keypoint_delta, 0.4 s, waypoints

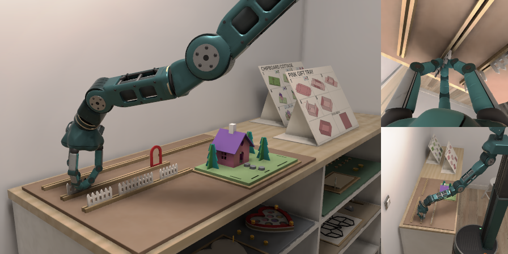R -276 351 886, -11 99 -4, 74 5 -67, 1, tips 0 -12 153, 6 4 152, -7 4 151. Base. Camera 1193, 0 23 97, 100 1 0

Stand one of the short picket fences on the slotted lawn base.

R500495500496500503504500497t500518490i481489486m518490488 B500500500
